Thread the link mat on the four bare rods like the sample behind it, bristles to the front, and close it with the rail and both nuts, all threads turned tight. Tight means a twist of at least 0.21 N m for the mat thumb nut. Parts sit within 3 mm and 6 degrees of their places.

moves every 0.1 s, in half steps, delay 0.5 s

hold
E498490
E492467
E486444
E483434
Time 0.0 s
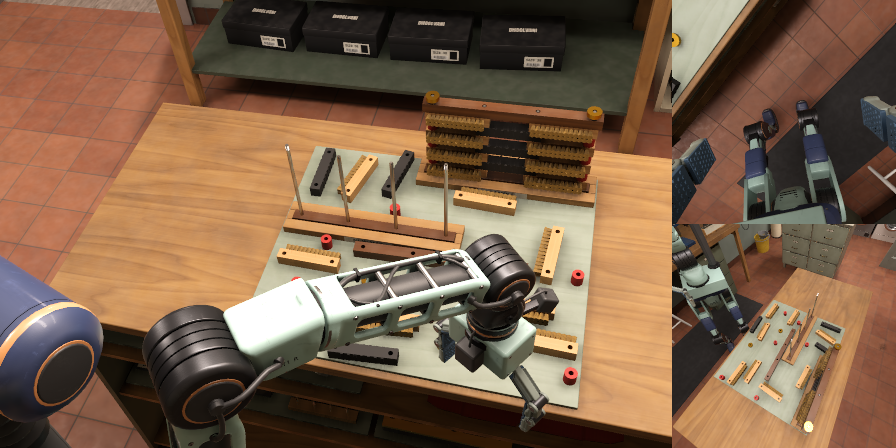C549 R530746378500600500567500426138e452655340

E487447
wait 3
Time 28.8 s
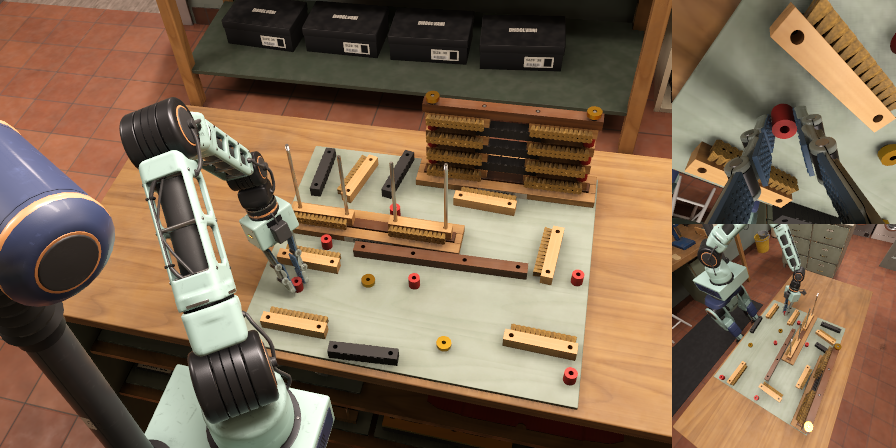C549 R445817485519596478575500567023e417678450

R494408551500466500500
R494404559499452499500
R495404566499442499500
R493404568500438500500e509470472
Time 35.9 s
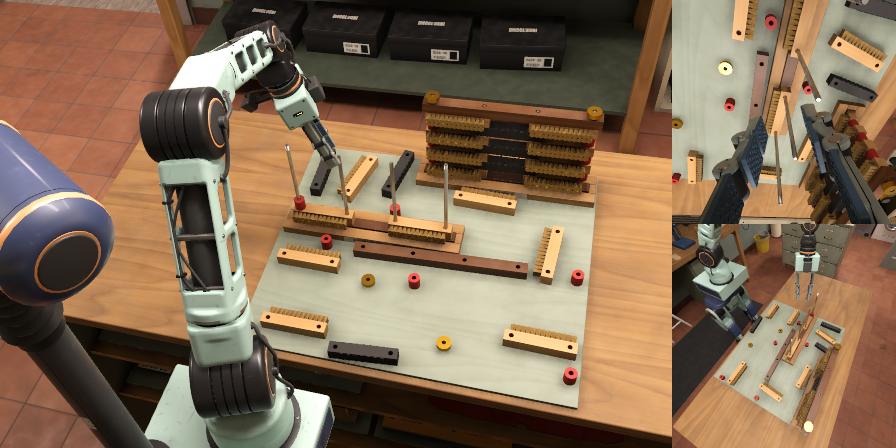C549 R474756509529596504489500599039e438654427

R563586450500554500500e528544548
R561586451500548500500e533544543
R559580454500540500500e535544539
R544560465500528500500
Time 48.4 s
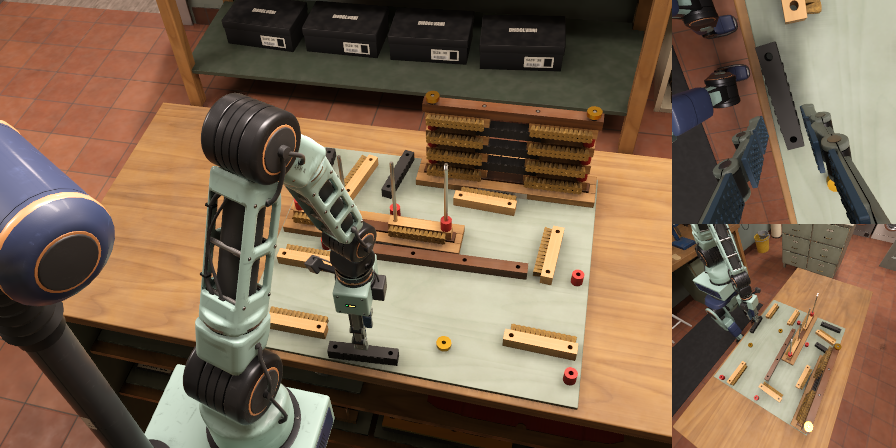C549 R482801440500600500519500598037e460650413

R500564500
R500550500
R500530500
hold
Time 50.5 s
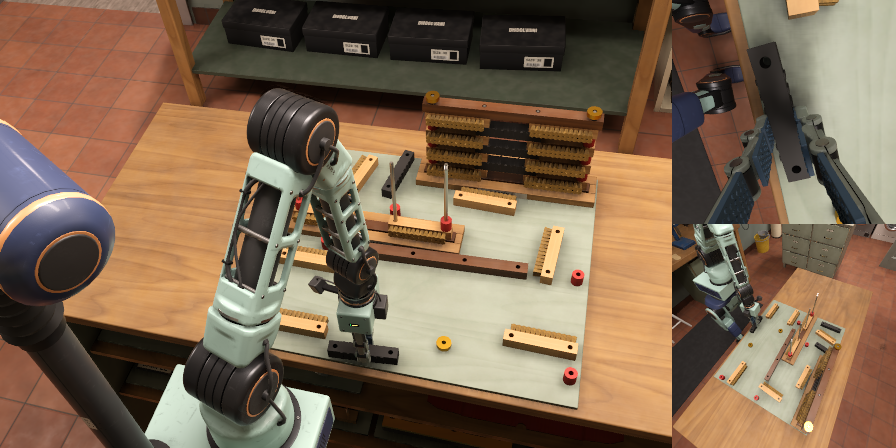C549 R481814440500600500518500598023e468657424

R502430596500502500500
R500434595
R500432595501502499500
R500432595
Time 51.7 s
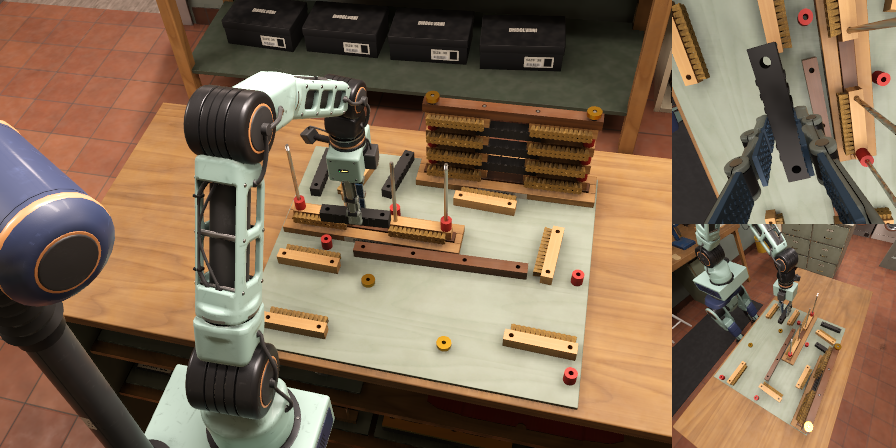C549 R482769496500600499522501598023e452655428

R500496506
hold
R500500500
R503500503
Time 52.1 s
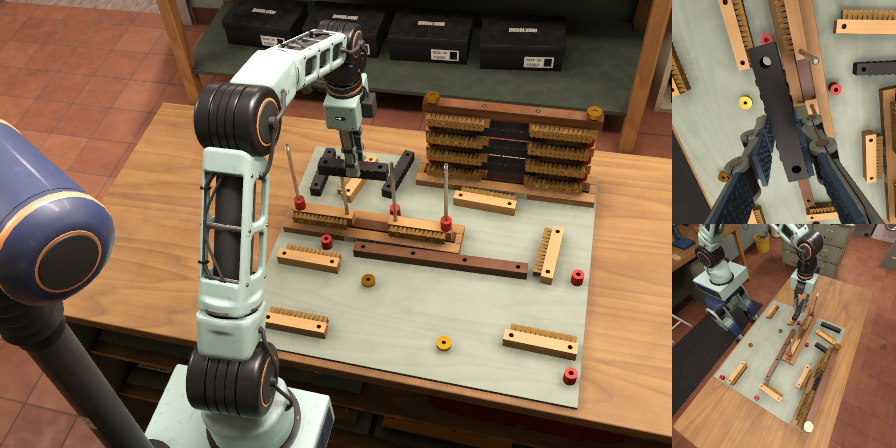C549 R483757512500600499523501597023e451660435

R514500514500502500500
R524502527499504501500
R525502529
R522504523
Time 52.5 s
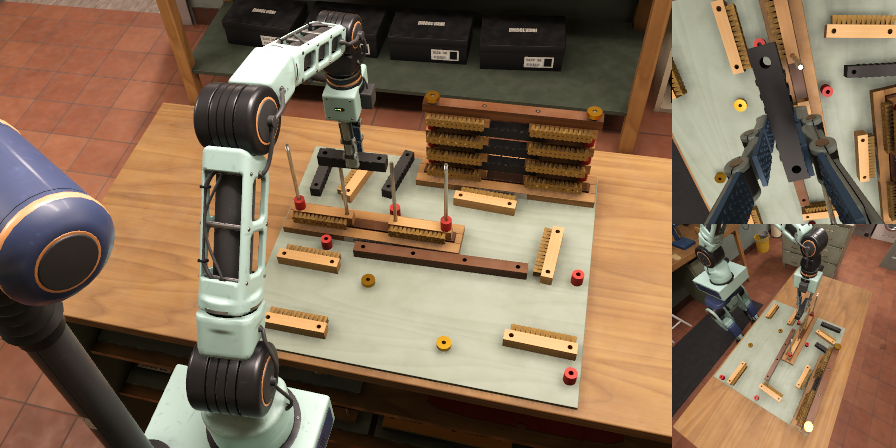C549 R483756513500600500524500597023e451660435

R511508511
R504514504
R500516500
R500514500
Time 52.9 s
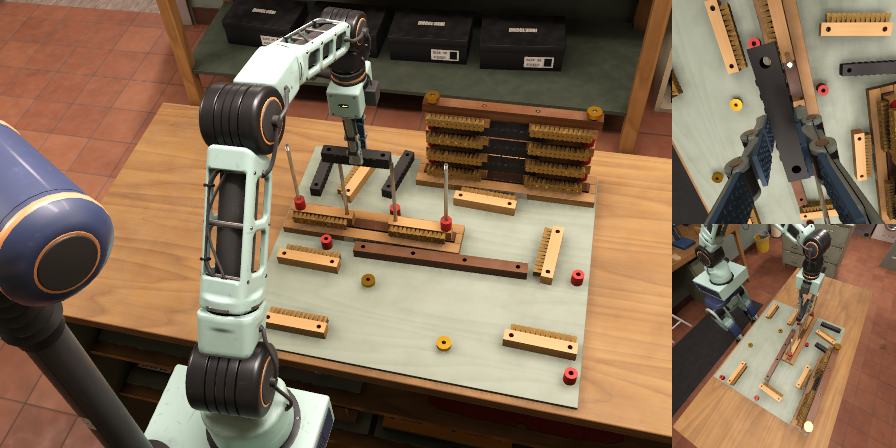C549 R486757517500600499525501597023e454665440

R500508500
hold
hold
R500514500
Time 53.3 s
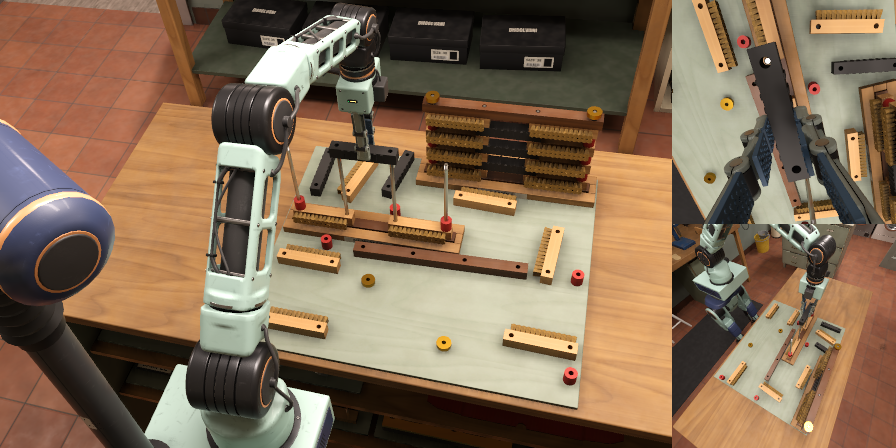C549 R488759520500600500525501597023e455667441

R500532500
R500558500
R500580500
R500594500501500501500
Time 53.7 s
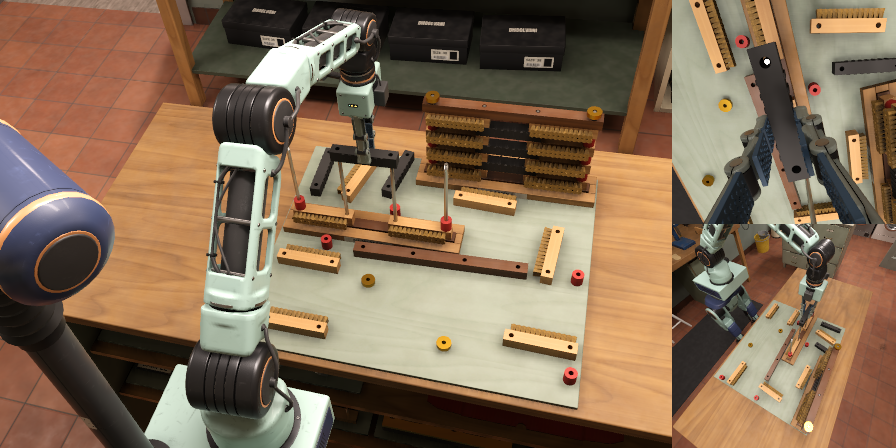C549 R488760520500600500525501597023e455667442

R500598500
R500598500
R499596501e502540531
R499578501
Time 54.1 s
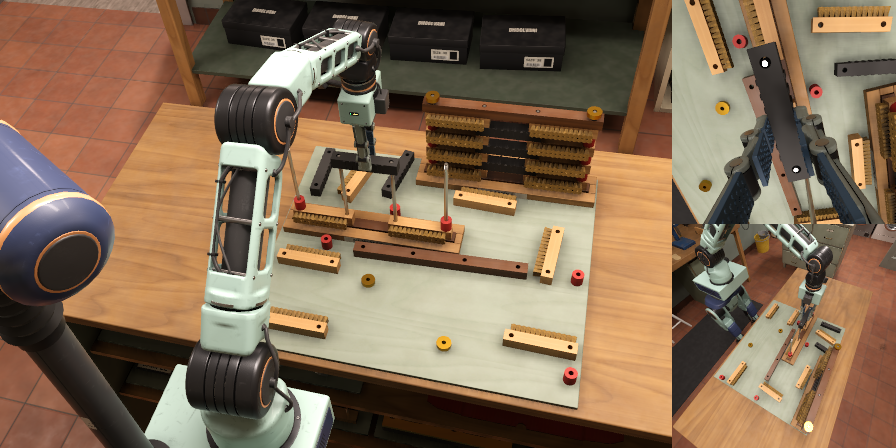C549 R488770520500600499525501597023e456670445

R500558500
R500536500
R500522500500500500513
R499510501
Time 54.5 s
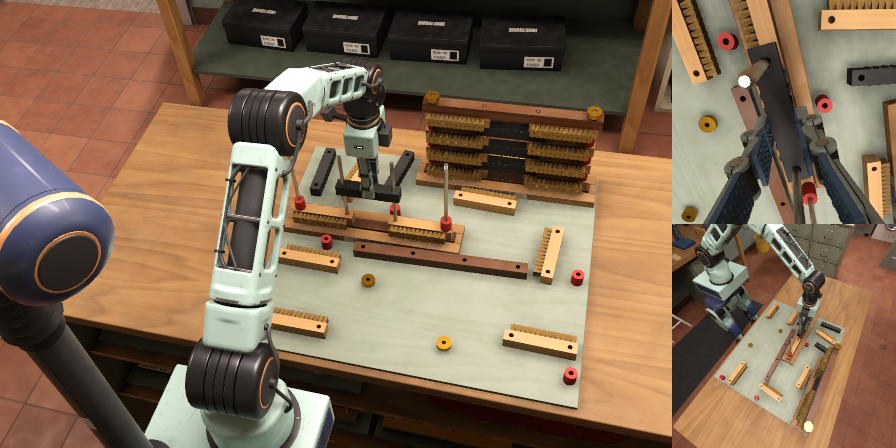C549 R488792519499600500525500597023e458678451

hold
hold
hold
hold
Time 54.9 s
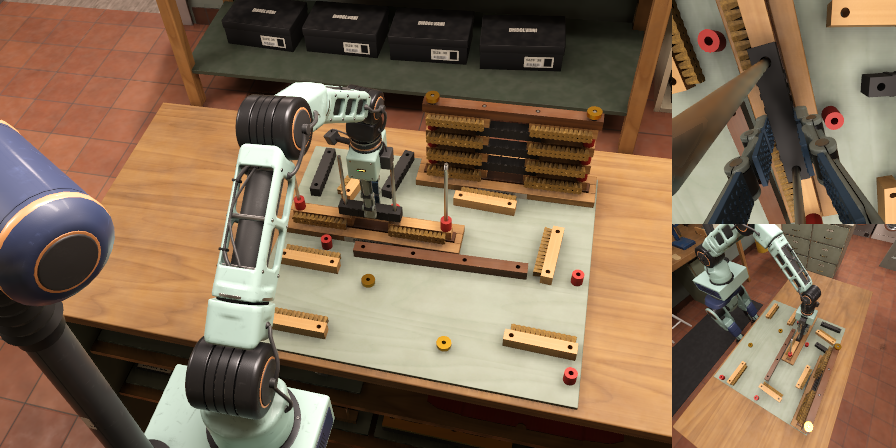C549 R488804519499600500526500597025e459683454

R500482500
R497462497
R488438481
R475428460
R457450436
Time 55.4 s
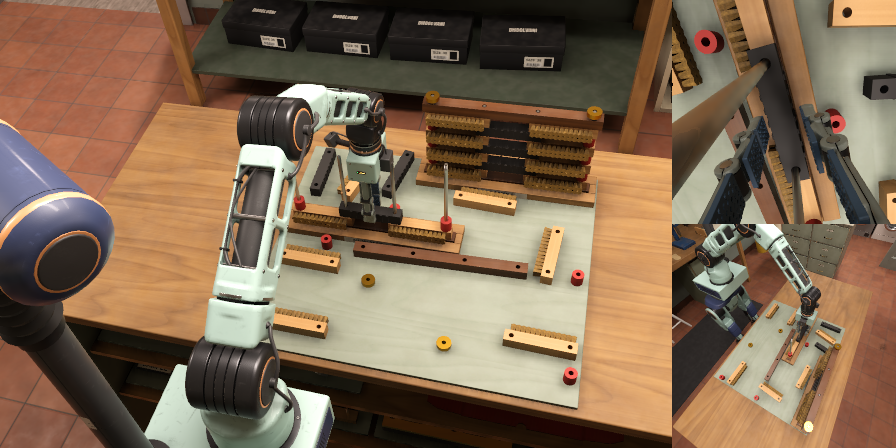C549 R488804520499600500525500597036e459683454

R443486413500500500518
R435512404
R436520403497502500500
R436524403497502500500e464464460
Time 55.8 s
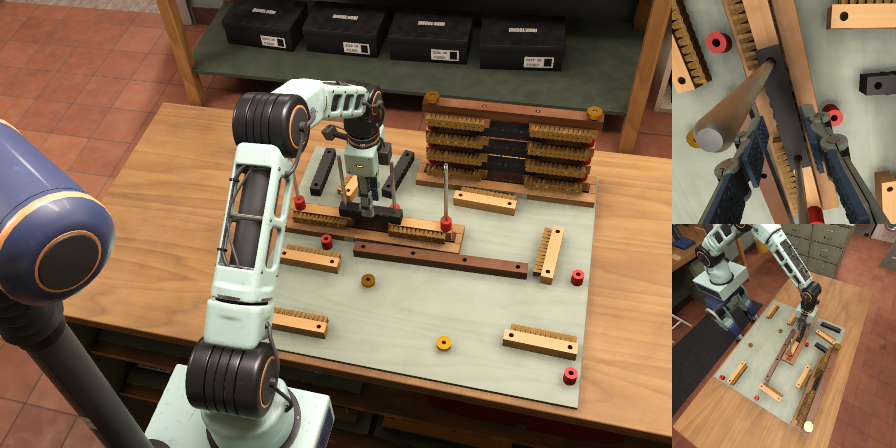C549 R486794517499600500526500597036e456673448

R436524403
R433522403
R438522404497502500500
R439524406
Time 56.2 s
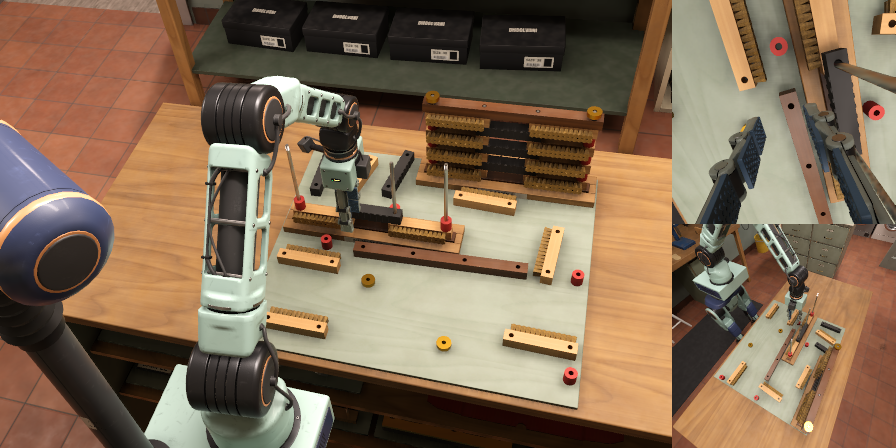C549 R473791499500600501526499597054e450661436

R442522414
R456514434500500500500
R474508459
R488504481
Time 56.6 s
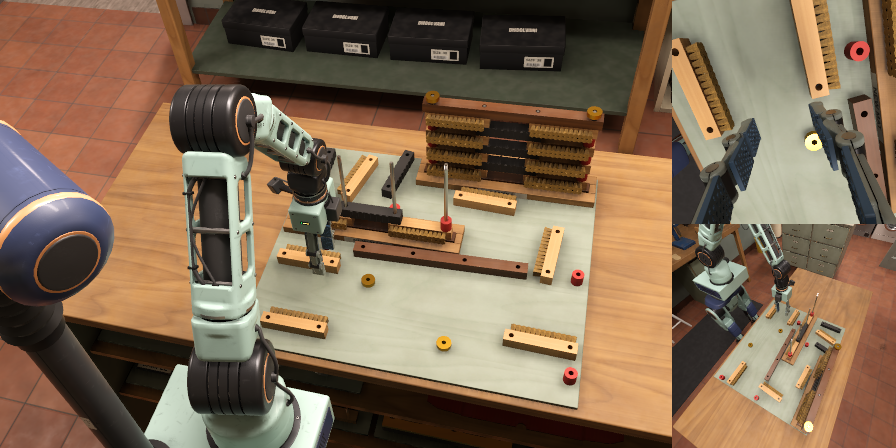C549 R459796478500600501527499596054e443654427

hold
hold
hold
R501520501
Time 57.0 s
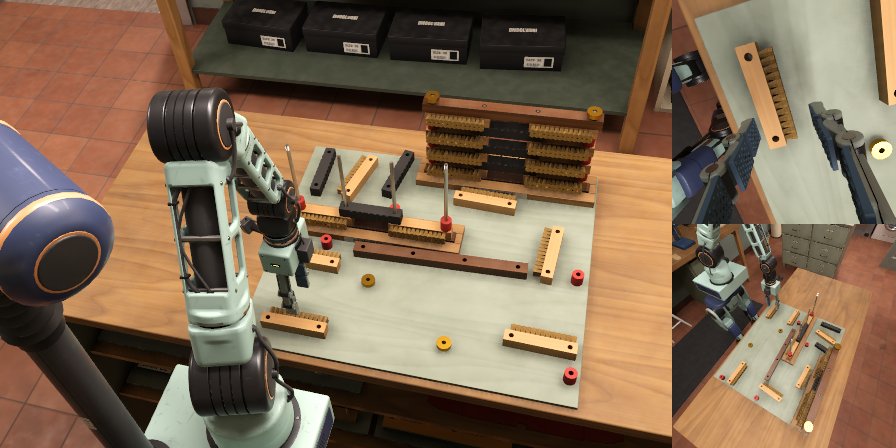C549 R448800461501600501527499596054e439651422

R500542503500498500500
R499560504
R499564501500498500500
R500550500
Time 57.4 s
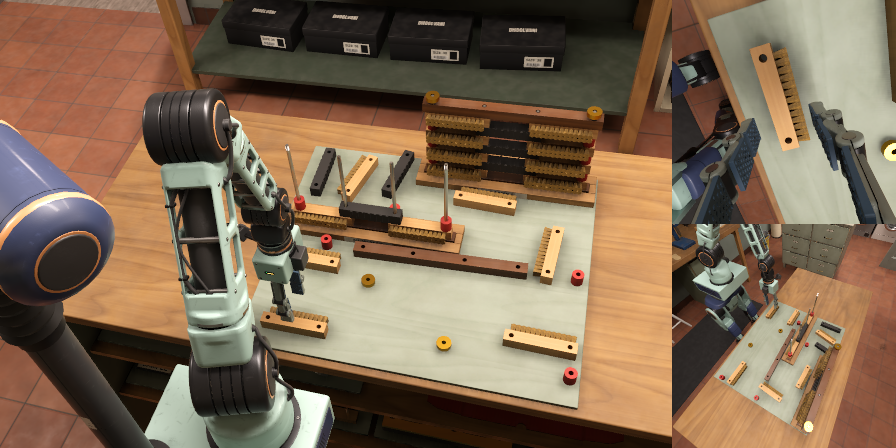C549 R447801460500600500527499596054e439651422

R500528500
R500512500
hold
hold
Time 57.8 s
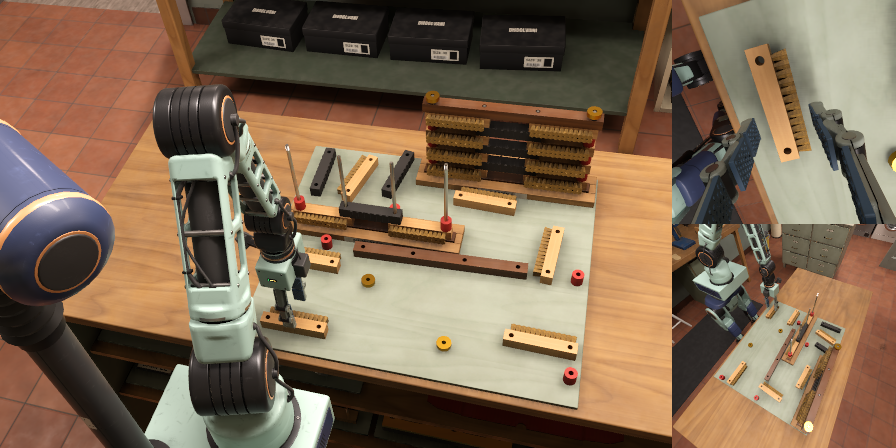C549 R447811460500600500526500596054e441659434

hold
R500500500500500500460
R500500500500500500460
R500500500500500500460
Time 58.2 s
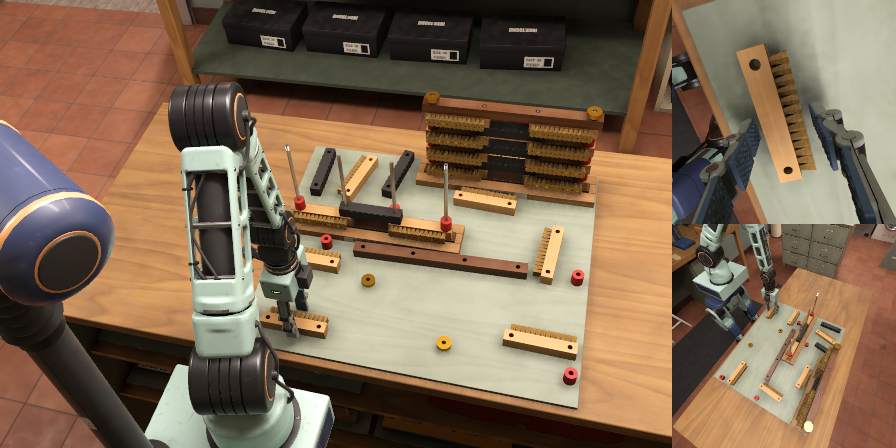C549 R447817460500600500526500597054e441661438

R500500500500500500460
R500500500500500500490
R500500500500500500490
R500490500500500500490
R500474500
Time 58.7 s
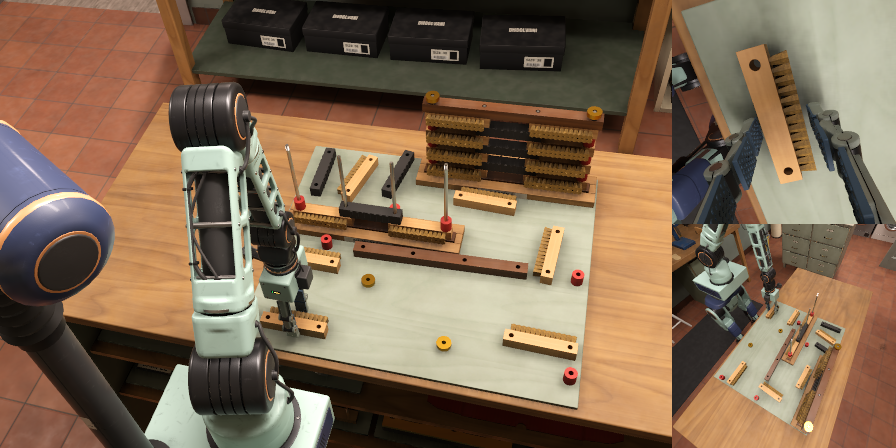C549 R447816460500600500526500597040e441661437

R501450510500514500500
R504426524500540500500e468460442
R507416538500560500500
R506422550500570500500
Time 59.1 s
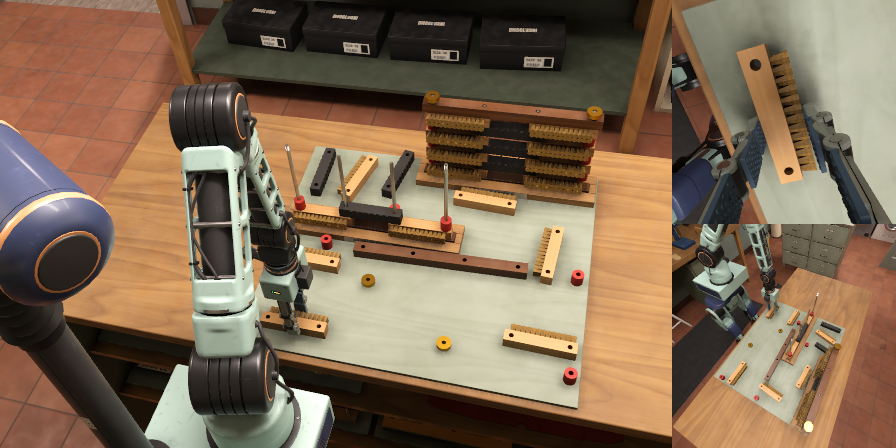C549 R447816460500600500526500597039e441661437

R508434554497574500500
R508440554499574499500
R509444552500574500500
R509446550501574499500
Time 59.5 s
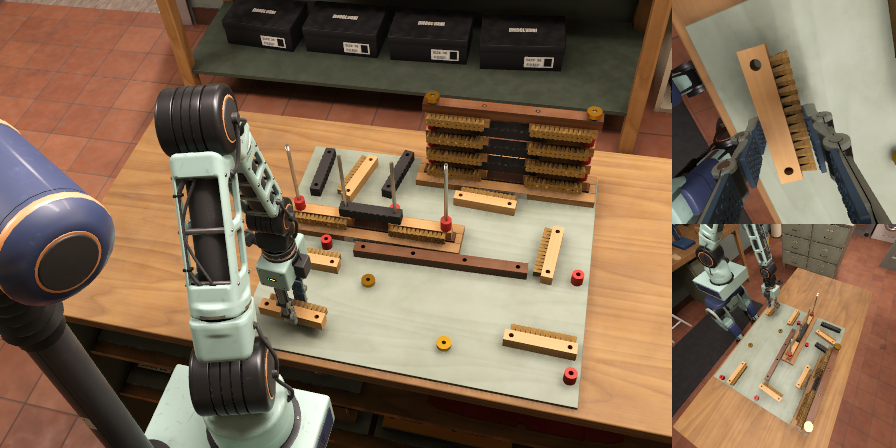C549 R447804464500600501545499589039e436653425

R508450548500574500500
R506450547500574500500
R508452545500572500500e477506505
R506452547501574499500
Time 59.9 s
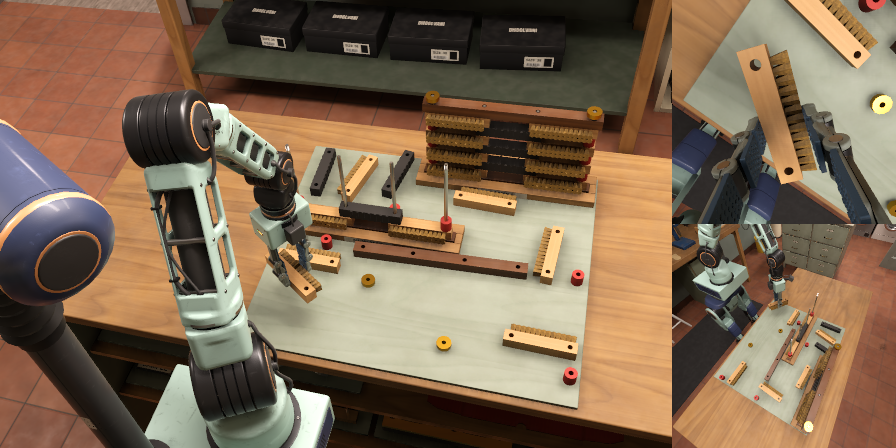C549 R449789475500600499585500553039e431651421

R505454545501574499500
R508452545500574500500
R509450547500572500500
R508450548500574500500
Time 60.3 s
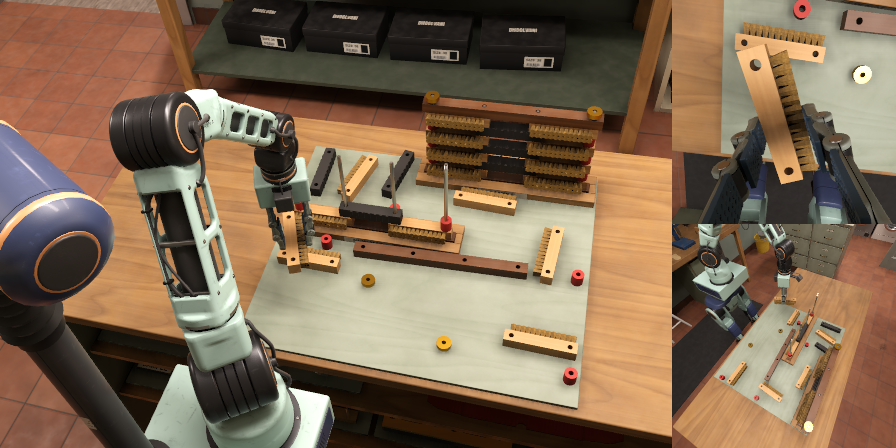C549 R451778485500600499600500499039e427652422

R506450547501574499500
R508450548501572499500
R508446551500572500500e483526531
R509444555500574500500e485530537
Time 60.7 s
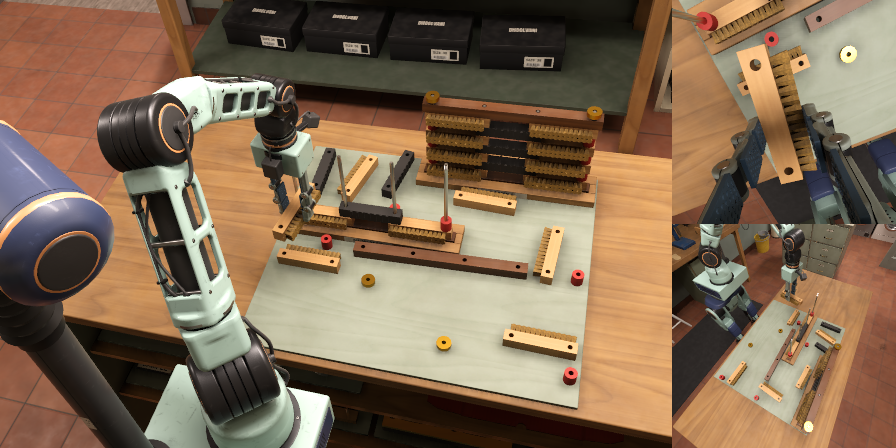C549 R453767495500600499584500446039e424654425

R508456560500572500500e492536544
R510478562501570499500e498544552
R508506551503558500500e497540545
R505528526503540500500
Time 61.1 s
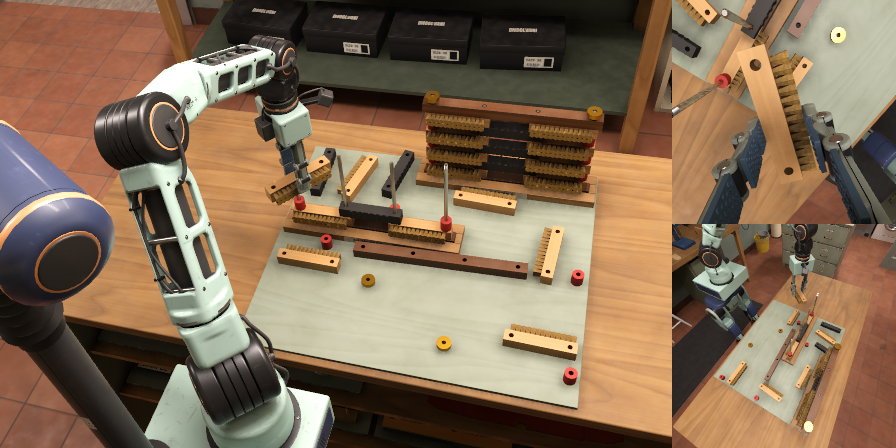C549 R455756506500600500543500410039e420659430

R501528504503524500500
R501514499
R500502500
hold
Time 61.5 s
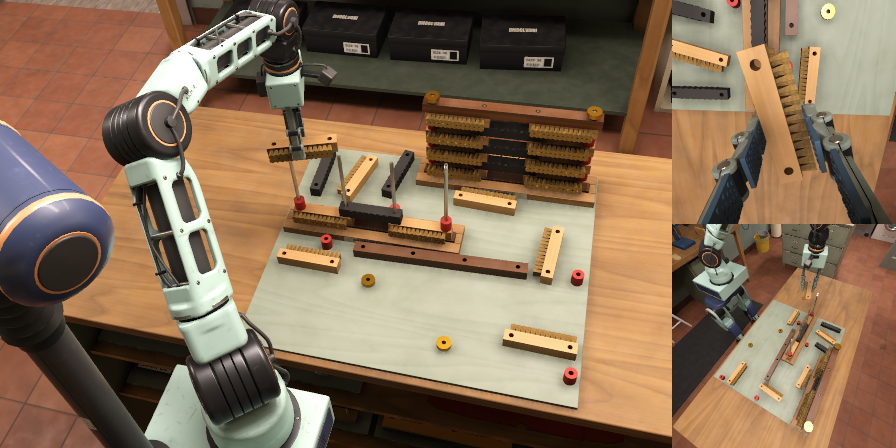C549 R457748519500600499492499400039e419668441

hold
R503500511499502501500
R507500521499506501500
R508504523
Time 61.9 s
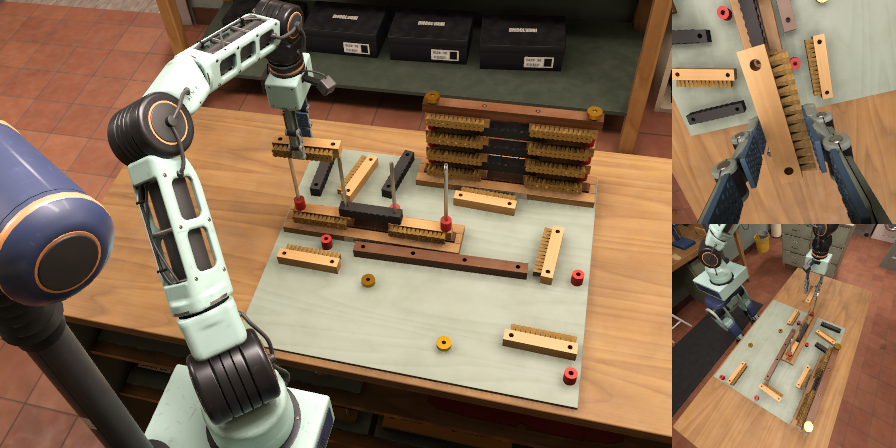C549 R457753521500600501477501403039e418669442

R505506520
R503510511
R500516503
R500518500
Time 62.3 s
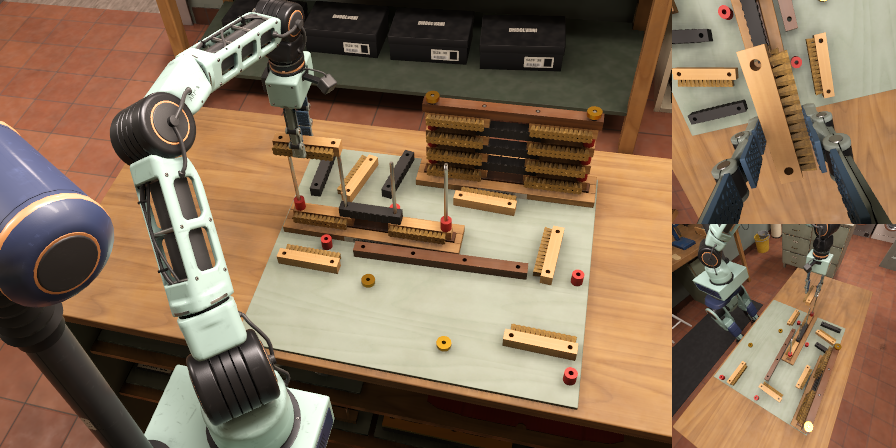C549 R458753523500600500475500403039e419671444

R500518500
R500520500
R500518500
R500510500
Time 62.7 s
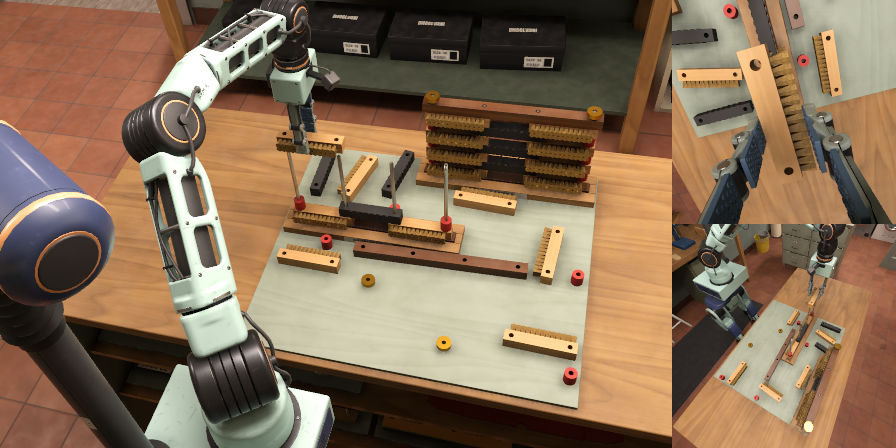C549 R459755526499600500474500403039e420673447

hold
hold
R500512500
R500526500
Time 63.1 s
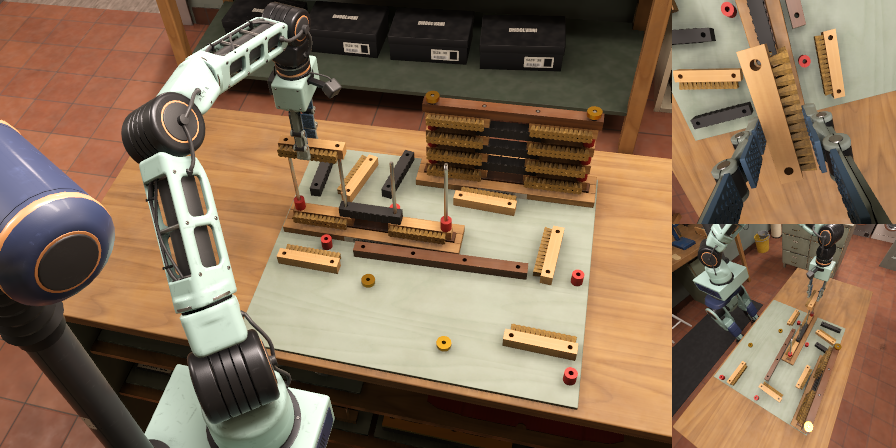C549 R459759526499600500474500403039e420674447

R500550500
R500570500
R500582500
R499590499e490534521
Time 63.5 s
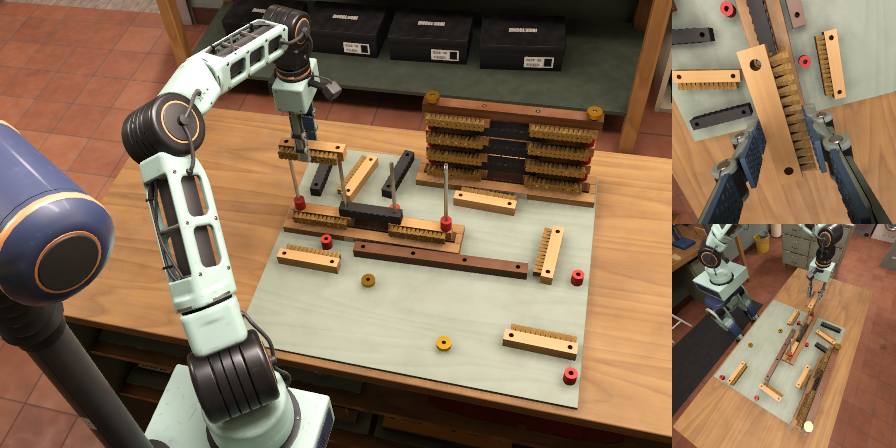C549 R459761526499600500474500403039e420675448

R500590500e491536523
R500584500e495534521
R500566500e500528517
R500548500e500520511
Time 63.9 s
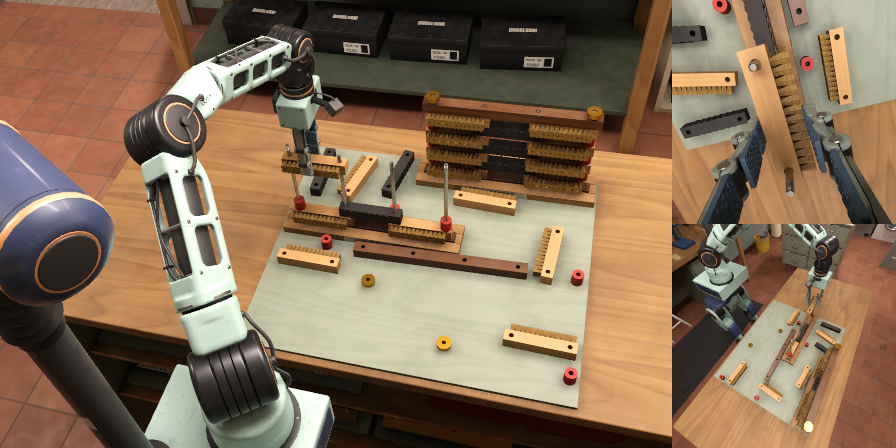C549 R459777526499600500474499403039e419679451

R499530499e498512507
R500518500500500500513e499508504
hold
hold
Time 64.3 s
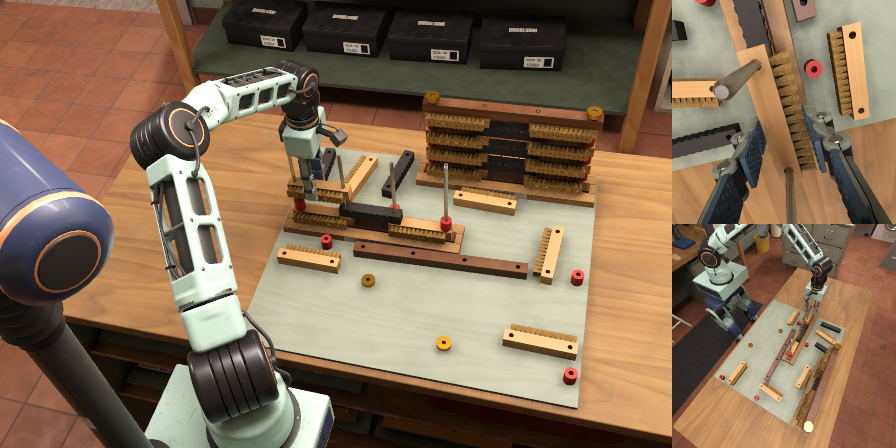C549 R459793526499600500474499403039e418687456

R500500500
hold
hold
hold
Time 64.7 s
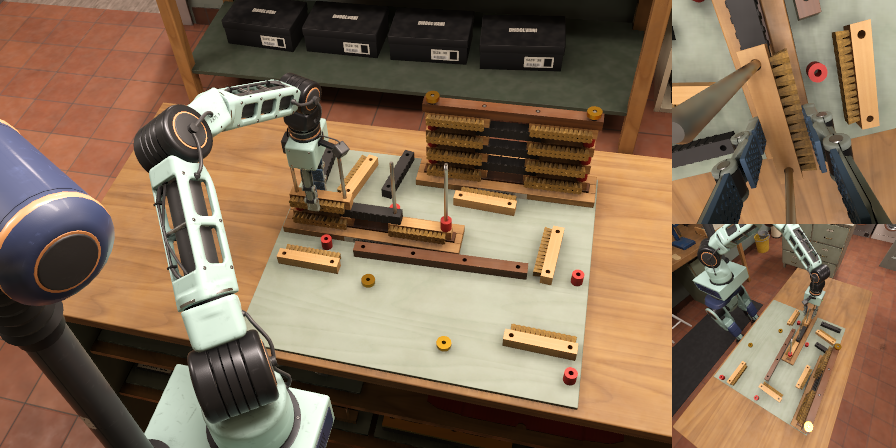C549 R459798526499600500474500403046e418689457

R499484499
R497468494
R490454473
R481452446
R471470419500502500500
R467502406500504500503
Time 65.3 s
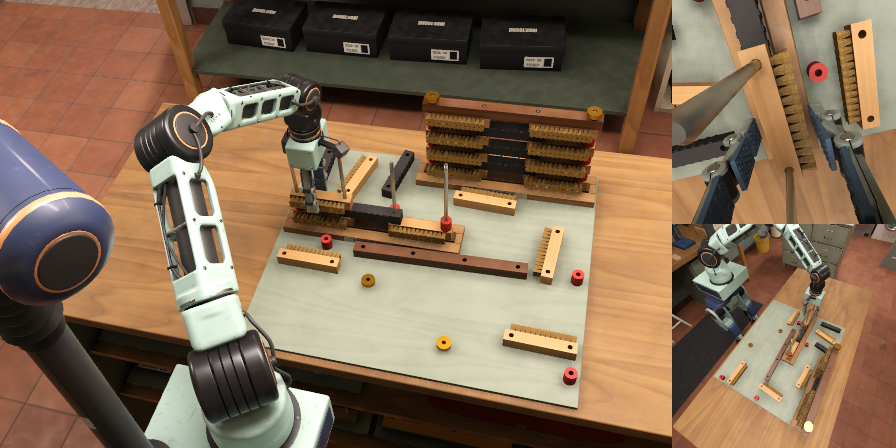C549 R459797525499600500474499403052e418688457

R471540419e468476464
R480562442e476502490
R489558472e489514508
R497540491499500499500e497516514
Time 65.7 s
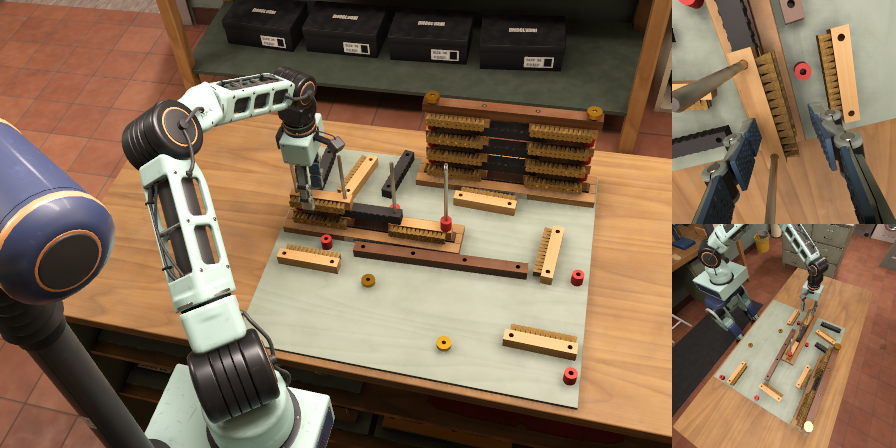C549 R456788518499600500474500403052e414677447

R501520499
hold
hold
R503520500
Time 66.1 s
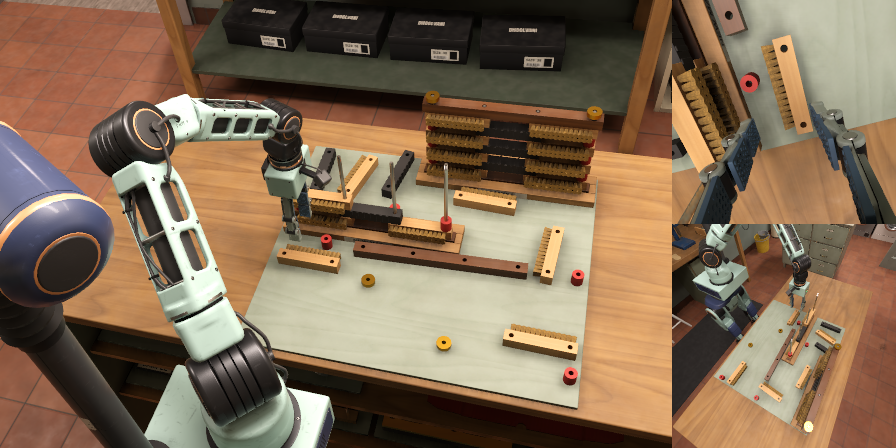C549 R450797502499600501472500404055e409675443

R504544501
R506562500
R503564500
R501550499
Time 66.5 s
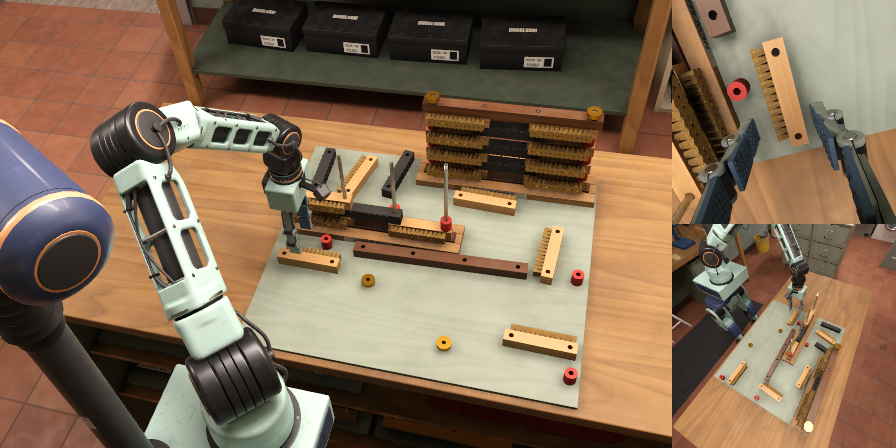C549 R450801502500600500473500404055e409676445

R500530500
R500512500
hold
hold
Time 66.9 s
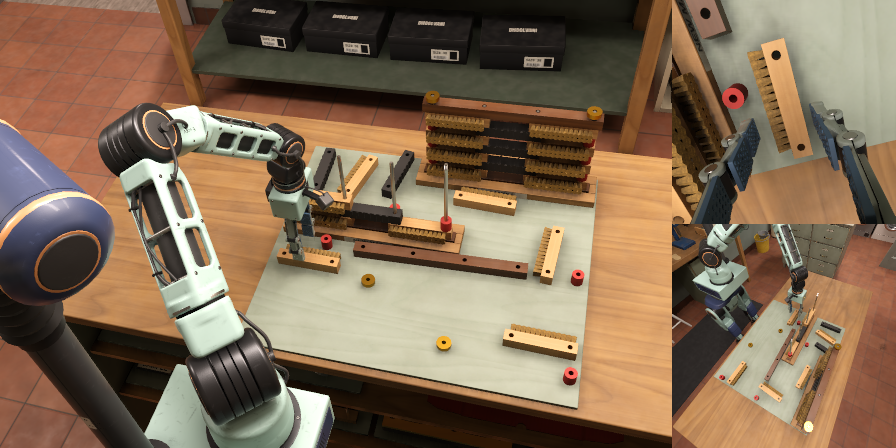C549 R451811502500600500472500404055e411682450

R500500500500500500460
R500500500500500500460
R500500500500500500460
R500500500500500500460
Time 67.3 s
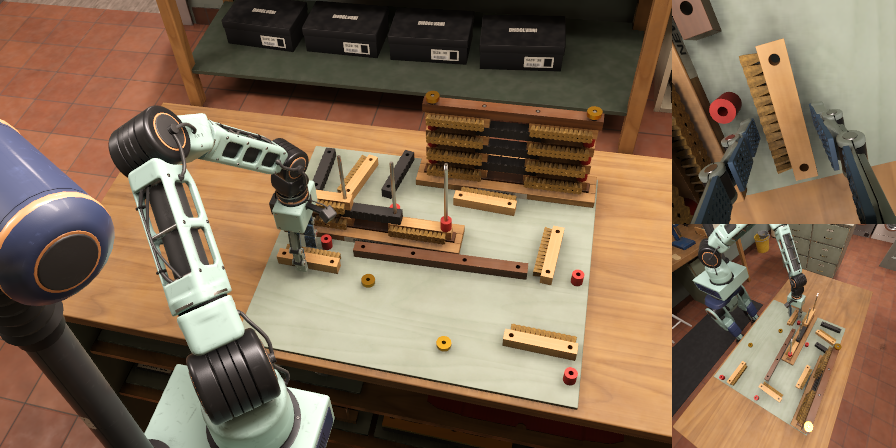C549 R451817501500600500472500404055e411684452

R500500500500500500490
R500500500500500500490
R500496500500500500490
R500482500
R500460500500494500500
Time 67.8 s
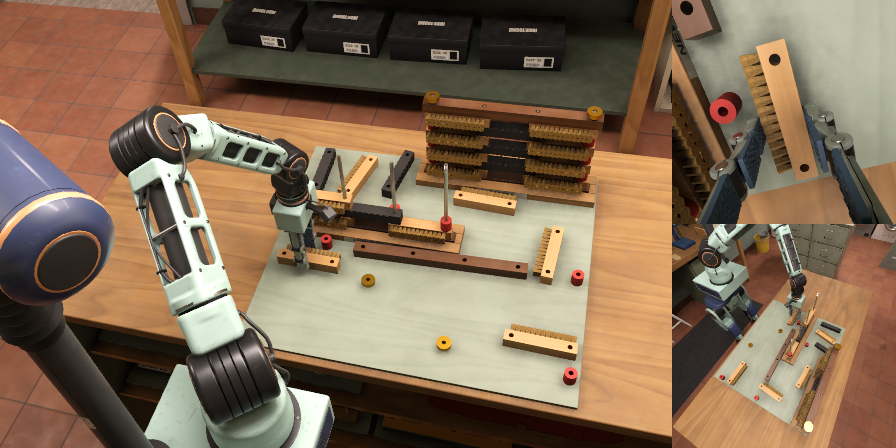C549 R451817501500600500472500404040e411684452

R500428500500474500500
R499400499500452500500e506440455
R501388499500436500500e513436448
R499392499497428500500
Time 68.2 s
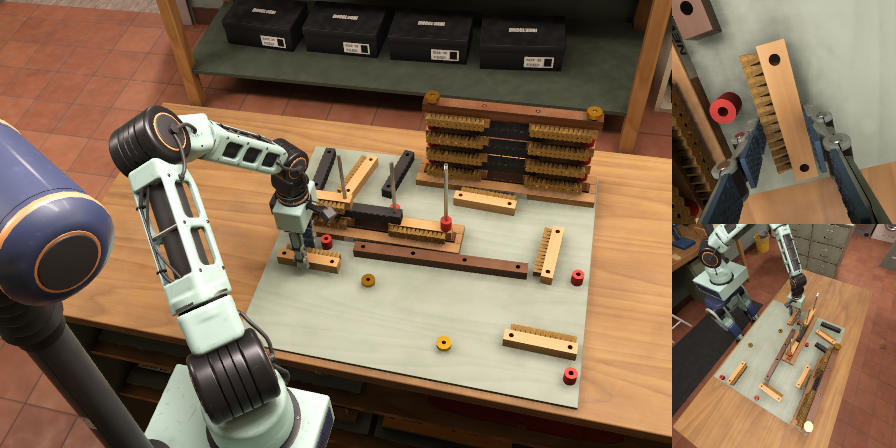C549 R451816501500600500472500404039e411683451

R500400500497426500500
R503402500500424500500
R510410499500424500500
R518416502500426500500
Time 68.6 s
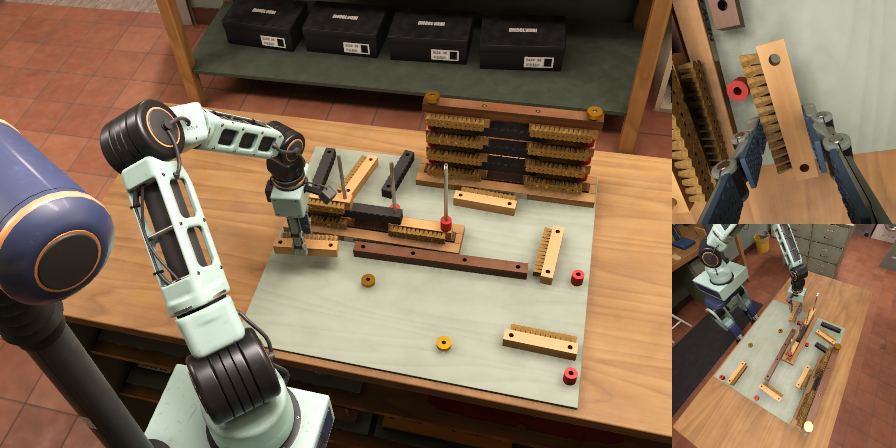C549 R451799502500600501498501400039e413671442

R531426503499426501500
R545432503499426501500
R558444502500424500500e537488492
R568456504500424500500
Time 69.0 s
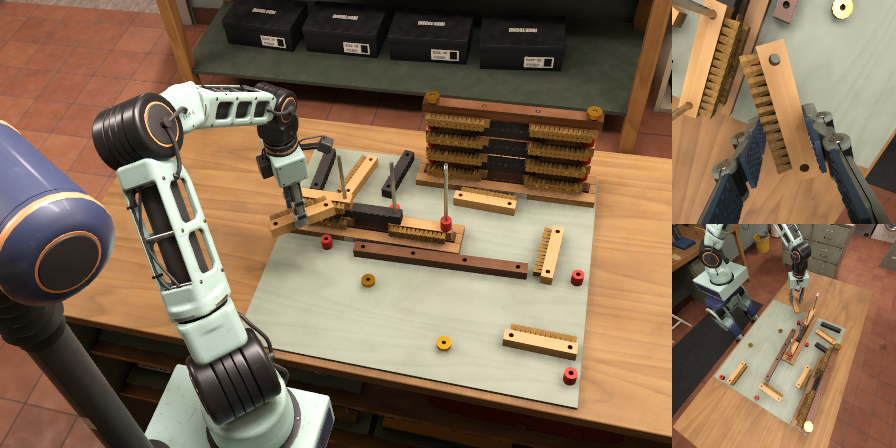C549 R451777501500600501552501415039e420660431

R572466505500426500500
R578472505500426500500
R578472505501424499500
R579472504501424499500
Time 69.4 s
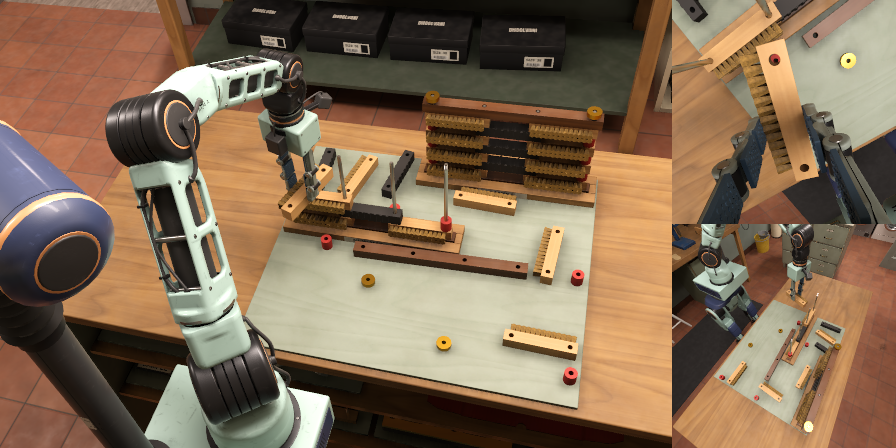C549 R459761502499600500590501456039e429655427

R582472504500424500500
R586472505500424500500
R589472505501424499500
R593474504501424499500
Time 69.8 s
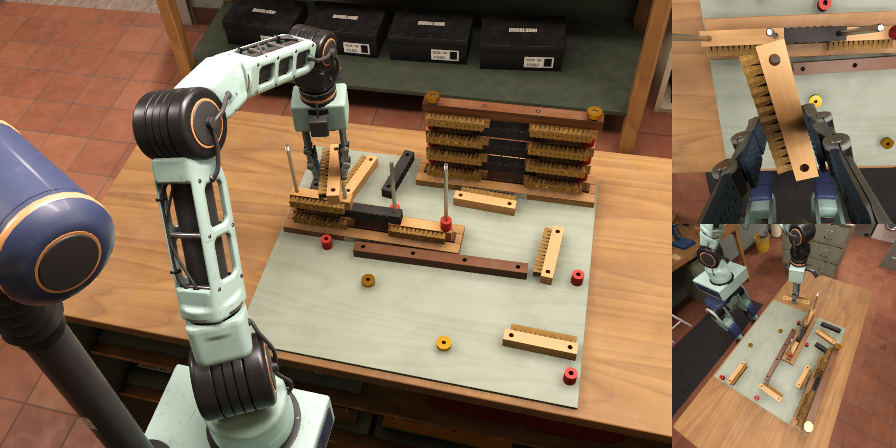C549 R475753502499600500599501511039e438655428

R593498504500428500500
R585526507500434500500e549530528
R552540505501452499500
R517538503501470499500
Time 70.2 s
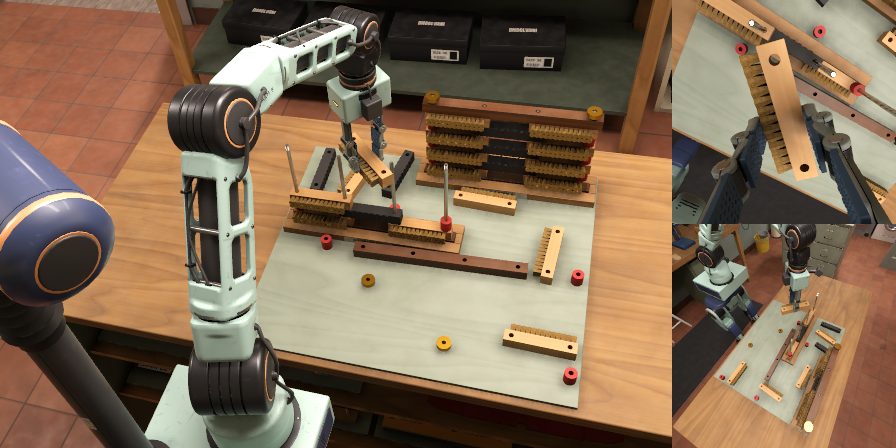C549 R493747503499600500578501563039e449657431

R499522499501486499500
R497508500
hold
hold
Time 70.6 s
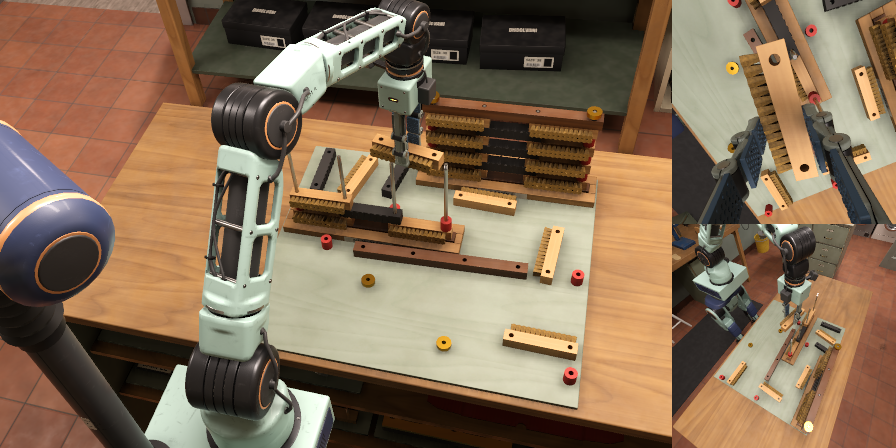C549 R513750504499600500534501594039e460663436

R501500513500498500500
R505502526499494499500
R505504528
R504506521
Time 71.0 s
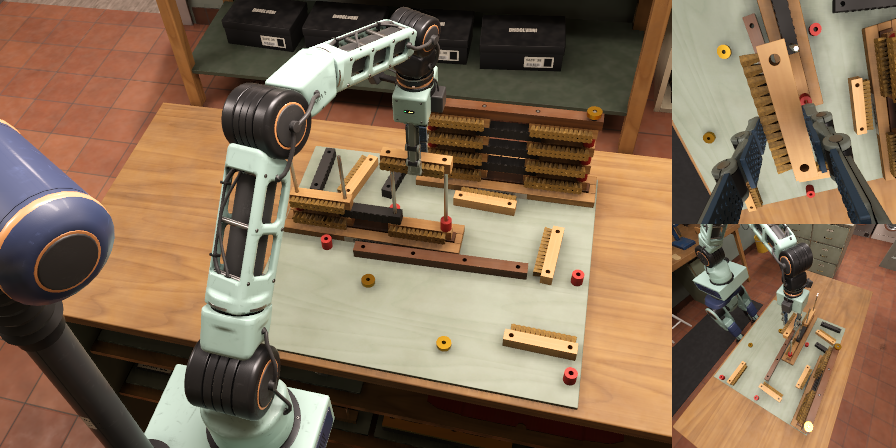C549 R513753504500600500528500596039e460663436

R503510511
R501514504
R500518500
R499520499
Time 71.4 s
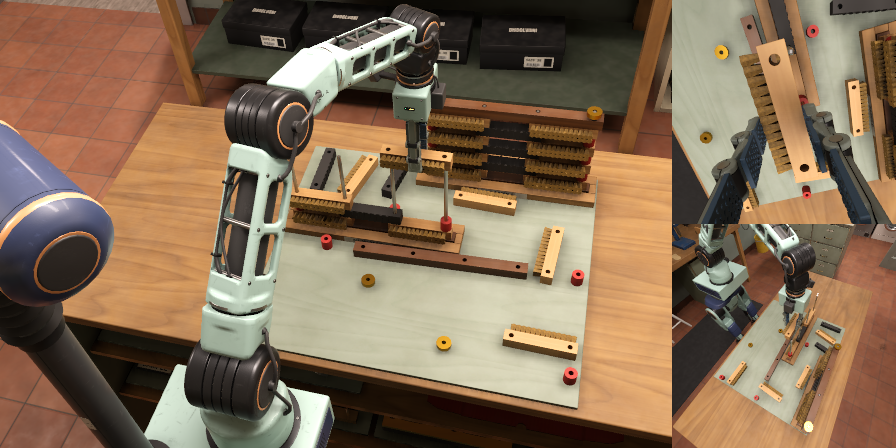C549 R514753508500600499526501597039e462666439

R500520500
R500518500
R500510500
R500502500
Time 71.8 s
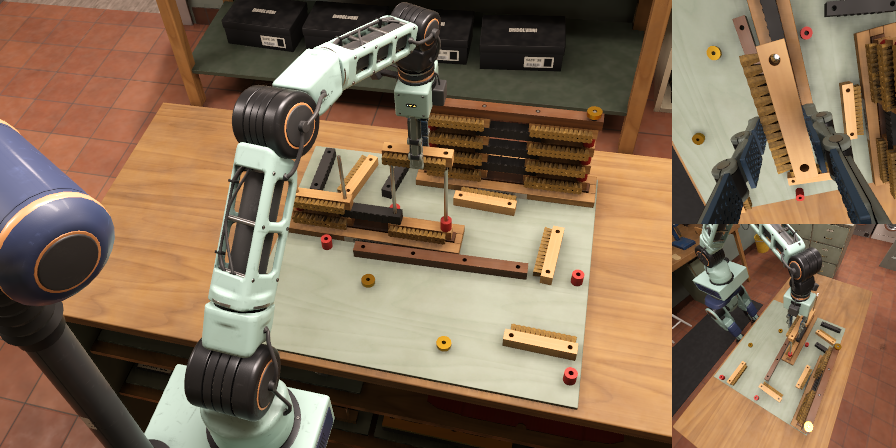C549 R514756510500600500526500597039e462668441

hold
hold
R500512500
R500526500
